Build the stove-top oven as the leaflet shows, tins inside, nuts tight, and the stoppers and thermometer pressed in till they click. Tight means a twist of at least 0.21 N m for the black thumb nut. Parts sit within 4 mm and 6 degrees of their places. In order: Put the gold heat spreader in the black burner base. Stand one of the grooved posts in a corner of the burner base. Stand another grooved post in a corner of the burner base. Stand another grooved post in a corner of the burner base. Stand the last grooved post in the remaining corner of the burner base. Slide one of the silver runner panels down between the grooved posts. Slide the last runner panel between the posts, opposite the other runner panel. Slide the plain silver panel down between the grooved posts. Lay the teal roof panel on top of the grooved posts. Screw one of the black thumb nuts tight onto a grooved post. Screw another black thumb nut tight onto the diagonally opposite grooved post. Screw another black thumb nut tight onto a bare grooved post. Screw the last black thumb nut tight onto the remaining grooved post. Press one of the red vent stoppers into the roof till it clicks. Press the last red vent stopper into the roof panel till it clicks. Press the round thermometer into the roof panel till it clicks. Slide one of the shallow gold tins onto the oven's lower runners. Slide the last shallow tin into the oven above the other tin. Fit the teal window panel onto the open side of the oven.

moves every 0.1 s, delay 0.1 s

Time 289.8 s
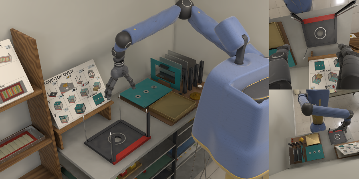C533 R473781676501600499416500445152t500408677i515590678m485590678e569673725

R501499499
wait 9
B499505505
B496516517
B492531533
B488543546
B486550553
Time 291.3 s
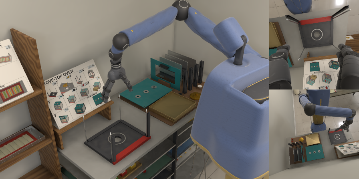C533 R466781665500600498419499441152t500408677i515590678m485590678e559673717

B486551554
B488545548
B491534536
B495519520
hold
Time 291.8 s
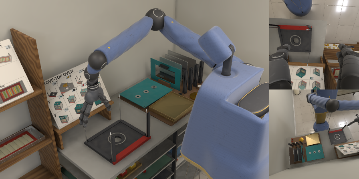C533 R441782614501600500430501428152t500408677i515590678m485590678e526673684

hold
hold
hold
hold
hold
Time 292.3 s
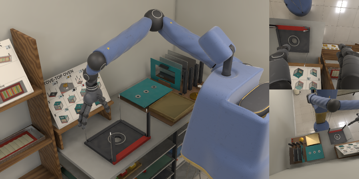C533 R441781613501600499431500428152t500408677i515590678m485590678e523673682

hold
hold
hold
R501499499
Re498500501
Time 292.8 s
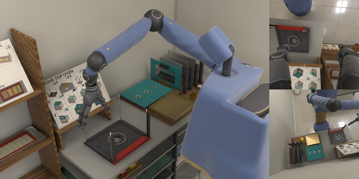C533 R441781612501600499431500428152t500408677i515590678m485590678e523673682

hold
R501500499e497498502
Re496498502
Re496495502
Re495496502
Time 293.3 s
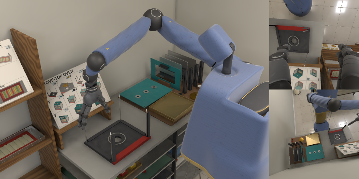C533 R441782612501600499431500428152t500408677i515590678m485590678e522671682

Re495495503
Re495495503
Re495495503
Re495494503
Re494493502
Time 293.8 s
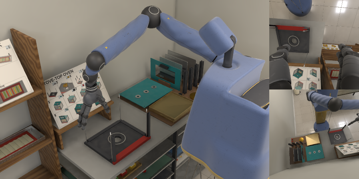C533 R441782612501600499431500428152t500408677i515590678m485590678e520668683

Re494493502
Re494493502
Re494493502
Re494493502
Re495493502
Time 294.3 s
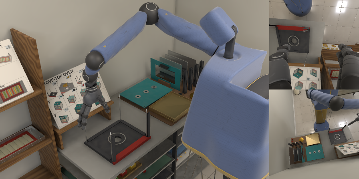C533 R441782612501600499431500428152t500408677i515590678m485590678e517663684

Re495494502
R501499500e495494502
Re495493502
Re495492501
Re496494501
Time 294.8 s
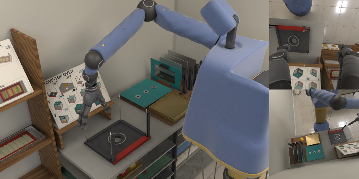C533 R441782612501600499431500428152t500408677i515590678m485590678e515659684

R501498499e497495501
Re497497501
Re497496501
hold
R501498500e499498500
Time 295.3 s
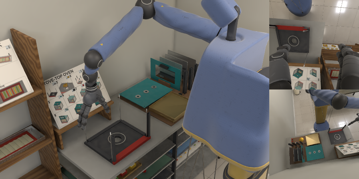C533 R441782612501600499431500428152t500408677i515590678m485590678e513656684

hold
hold
hold
hold
R502486500t500504500i500496500m500496500
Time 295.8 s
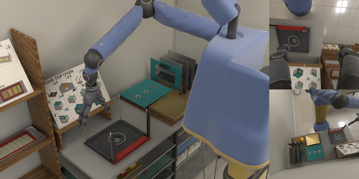C533 R441782612501600499431500428152t500408677i515590678m485590678e513655684

R505474503t500512500i500488500m500488500
R517470515
R531477529t500510499i500489499m500489499e523482535
R542492541t500508499i500489499m500489499e529489547
R548507547t500507500i500489500m500489500e532499553
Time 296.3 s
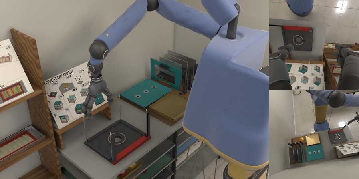C533 R449771620500600499431500428131t500422677i515576678m485576678e519648693

R551517549t500506500i500488500m500488500e534507554
R550516548500499499500t500506500i500487500m500487500e536507552
R550516547t500507500i500488500m500488500e538506549
R549516546t500508500i500488500m500488500e540506547
R549516546t500509500i500488500m500488500e542508545
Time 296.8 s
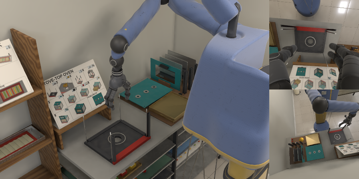C533 R474779646500600499432499427102t500432677i515557678m485557678e537648720

R549516547t500509500i500488495m500488495e545509544
R549516546t500509500i500488490m500488490e547508541
R549516546t500510500i500487483m500487483e549508539
R548516546t500510500i500488487m500488487e551510537
R548516546t500511493i500489492m500489492e555509536
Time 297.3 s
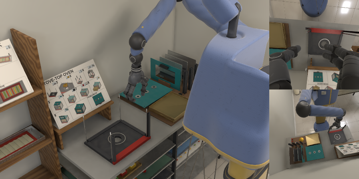C533 R499788672500600499432499427067t500447677i515536665m485536665e561652742

R549516547t500512488i500497498m500497498e558510533
R548515547t500512484i500496499m500496499e559511530
R548516546500499499500t500512488e562511528
R548516546t500510493e564511525
R549516546t500504501e567512522
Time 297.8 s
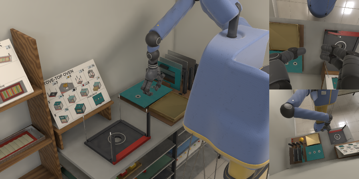C533 R525798698500600498432499426040t500466660i515528660m485528660e591657759

R549515546t500502503i500493498m500493498e568513518
R549516546t500498499i500499500m500499500e568512514
R548515547501500500500t500502498e569513510
R547516546i500503501m500503501e569514507
R548516546e567515503
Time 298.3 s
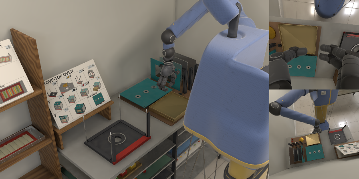C533 R550807723500600498433499426034t500469659i515526660m485526660e627663768

R548516546e566514500
R549515547e563514496
R548515546e561514494
R548516546e558515491
R547516546501499500500
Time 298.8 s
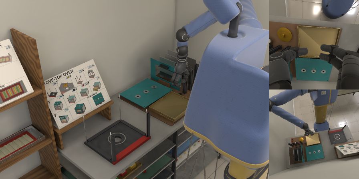C533 R575815749500600498433499426034t500470659i515527660m485527660e661670768

R546515545e556526487
R546516545e549525487
R547521545
R542530541
R536540535
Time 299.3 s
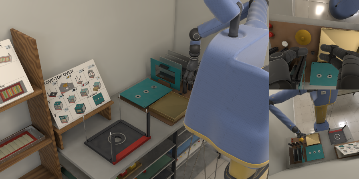C533 R599826774500600498433498426034t500470659i515527660m485527660e688680762

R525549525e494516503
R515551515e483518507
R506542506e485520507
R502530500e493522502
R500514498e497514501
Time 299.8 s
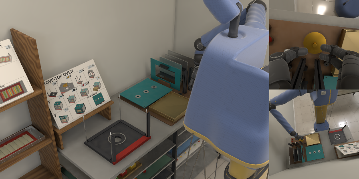C533 R609850784501600498433499426034t500470659i515527660m485527660e687689763

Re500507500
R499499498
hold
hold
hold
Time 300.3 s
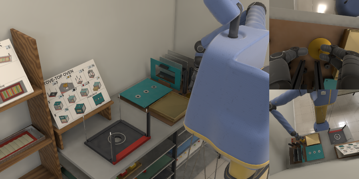C533 R609853783500600499433499426034t500470659i515527660m485527660e687692763

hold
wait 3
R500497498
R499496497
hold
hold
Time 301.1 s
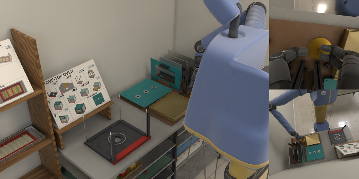C533 R609852783500600499433499426034t500470659i515527660m485527660e687692763

hold
R499488498e504504498
R495480498e509506496
R483485496e499510500
R475498493500499499500e485519505
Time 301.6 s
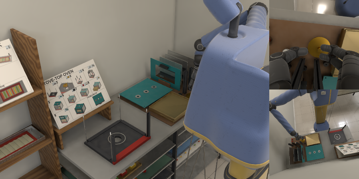C533 R608848783500600499433499426034t500470659i515527660m485527660e690693761

R479510495e485520505
R491516497e489516503
R499511499e496508501
Re499504500
R501498498
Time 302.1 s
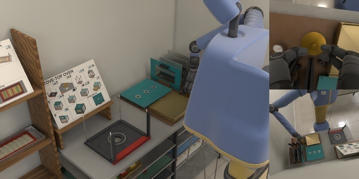C533 R600853782501600499434500425034t500470659i515527660m485527660e684700763

hold
hold
hold
hold
R503507500501501500500
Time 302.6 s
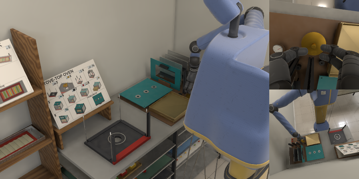C533 R601853781501600499434500425034t500470659i515527660m485527660e684700763

R505515500
R505519500501500501500
R502517500
R501513499
R499508498
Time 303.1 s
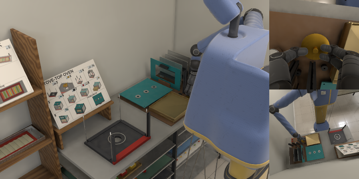C533 R602860782500600500433500425034t500470659i515527660m485527660e683703763

R500504498
R501503499
Rt500501500i500501502
Rm500501502
Ri500502502m500502502
hold
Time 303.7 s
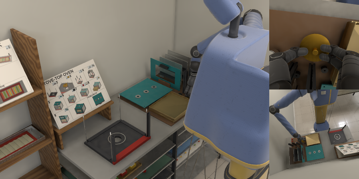C533 R602862782500600500434500425033t500471658i515527659m485527659e683704763

Rt500504500i500498502m500498502
Rt500505500i500497501m500496501
hold
Rt500503501i500496501m500496501
Rt500502501m500496501
Rt500502501i500496501m500496501
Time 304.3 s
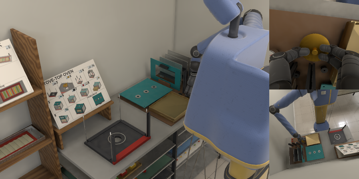C533 R602862782500600500434499425026t500476658i515525659m485524659e683704763

Rt500502501i500496501m500496501
Rt500503500m500496501
Ri500497501m500496501
Rt500503501i500497502m500496501
Rt500503501i500497502m500496501
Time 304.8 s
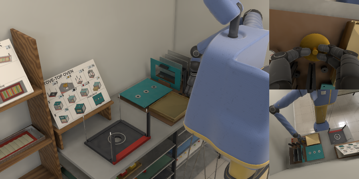C533 R602862782500600500434500425018t500479658i515520658m485518659e683704763

Rt500503501i500497502
Rt500503501i500497501m500496501
Rt500503501i500497501
Rt500503501i500502501m500496501
Rt500503501m500496501
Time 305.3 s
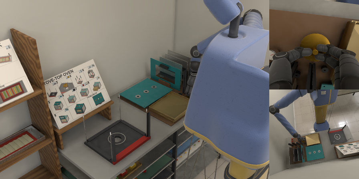C533 R602862782500600500434500425009t500483657i515516659m485512659e683704763

Rt500497501m500496501
Rt500498501m500500501
Rt500501500i500499500
Rt500505499i500497500m500498499
Rt500507497i500495499m500496498
hold
Rt500506498i500494499
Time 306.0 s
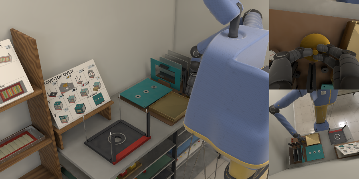C533 R602862782500600500434500425004t500485656i515516658m485507658e683704763

Rm500497499
hold
R501500498
R501491498
R501478498e506489499
R501460498t500506497i500492497m500497499
R499446498
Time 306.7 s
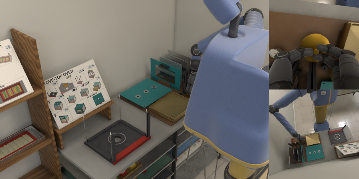C533 R602857782500600500433500425002t500487657i515517660m485506658e684702763

R500435498
R500429498t500506498i500491496m500497500
R499427498e518480493
R496428497e513480495
R486433489t500507496i500490495
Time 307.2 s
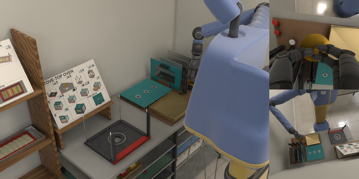C533 R602823782499600501434500425001t500487658i515516660m485505658e697692758

R475441479
R461460467e473487512
R451480458e457489518
R446497454i500489494e448494520
R446507454
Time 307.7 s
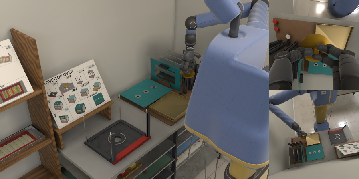C533 R585803767500600501433500425000t500487658i515516660m485504659e690684761

R447510454
R448511453
R447511452e437505513
R447511453e435505510
R446511454e432507506
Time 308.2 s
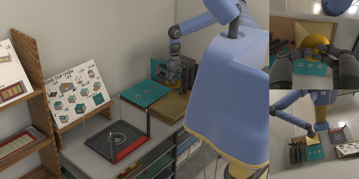C533 R557809743501600500433501425000t500487658i515516660m485504658e657685770

R447513453e432513502
R447511454e432513498
R448510454e433511495
R447510454e433513491
R448512454e433515487
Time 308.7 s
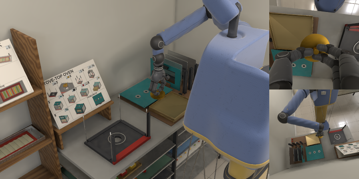C533 R530816720501600500433501425000t500487658i515516660m485504658e619689770

R447511454i500488493m500499500e435514484
R447511454e436516480
R447511453e438516477
R448511454e439516473
R448512454e441516470
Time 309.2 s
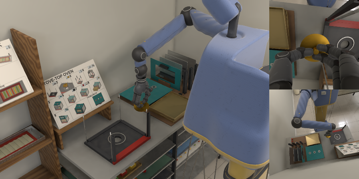C533 R502823696501600500433501425000t500487658i515516660m485504659e582697760

R448512454e443516467
R447513454e445517464
R448517455e447519461
R453527460e455525462
R461538467e464532464
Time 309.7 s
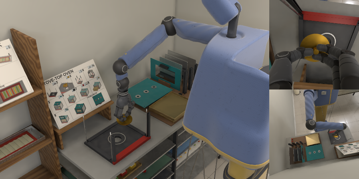C533 R475832672501600500433501425000t500487658i515516660m485504659e552705741

R475546478e476534471
R486546487e487531480
R495538495
R499527499
R501513501t500507497i500487492m500500501
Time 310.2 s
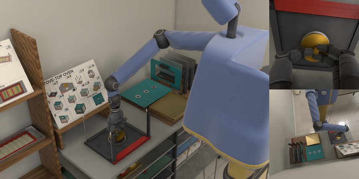C533 R465854663501600500433501426000t500487658i515516660m485504659e539720726

hold
hold
hold
hold
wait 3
R500499499
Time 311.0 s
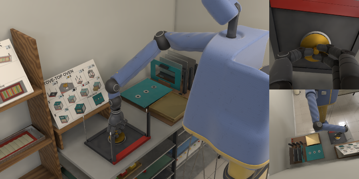C533 R465856664500600500433500425000t500488658i515516660m485505659e540722726

hold
hold
R501499499
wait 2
R500499499498500500500
R499500499495500501500
R499502499493500501500
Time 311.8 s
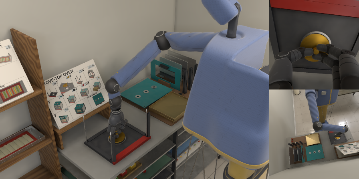C533 R465856664500600499433499425000t500488658i515516660m485505659e540723727

R500502499494500501500
R500502499496500500500
R500501499
R499502499
R500503499
